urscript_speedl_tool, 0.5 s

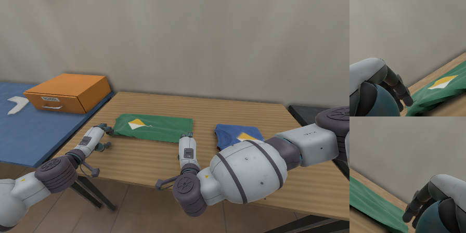R 51 495 364, 8 77 63, 10 -64 76, 34, tips 22 31 153, 30 85 154, 6 85 154. L -331 494 418, 4 77 64, -6 64 -77, 34, tips 21 -31 153, 30 -85 155, 6 -85 154. Base. Head 8 40. Camera 1337, 0 64 77, 100 0 0

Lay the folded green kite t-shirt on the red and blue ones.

speedl(in_tool([-0.001, 0.011, -0.011, 0.05, 0.03, -0.04]), a=5) # right
rq_move(154) # right
set_thumb([0.000, -0.016, 0.000]) # right
set_index([0.000, 0.014, 0.000]) # right
set_middle([0.000, 0.016, 0.000]) # right
speedl(in_tool([-0.002, -0.009, -0.016, -0.05, 0.01, 0.01]), a=5) # left
rq_move(156) # left
set_thumb([0.000, 0.014, 0.000]) # left
set_index([0.000, -0.015, 0.001]) # left
set_middle([0.000, -0.012, 0.000]) # left
set_base([0.000, 0.000, 0.000])
set_head([0.00, 0.00])
